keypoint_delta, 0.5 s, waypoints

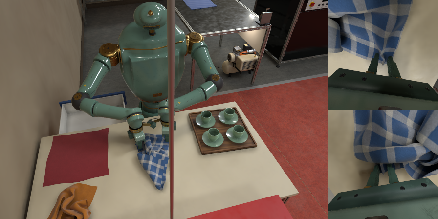R -154 961 744, 0 100 0, 39 0 -92, 23. L -5 961 787, 1 100 1, 6 -1 100, 25. Base. Camera 1774, -2 69 72, 100 2 0

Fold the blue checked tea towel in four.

R499503499503500496499500505 L501503500498501490499501510 B500500500
